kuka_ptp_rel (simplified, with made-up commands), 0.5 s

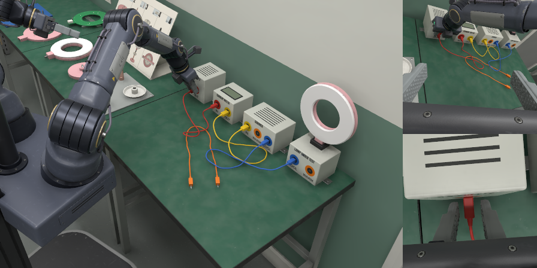R joints -26 78 -32 57 -5 33 39, 700 -84 56, 40 -14 -91, -29 -96 2, 28. L joints -4 -11 -18 138 67 41 84, 371 144 345, 58 -70 -41, -57 -71 40, 110. Torso joints 532. Base. Camera -419 -875 934, 65 43 -63, 57 -82 2

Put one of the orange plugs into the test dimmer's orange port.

R: PTP_REL {A1 -4.99, A2 -4.73, A3 -3.73, A4 8.25, A5 0.79, A6 0.03, A7 6.07}
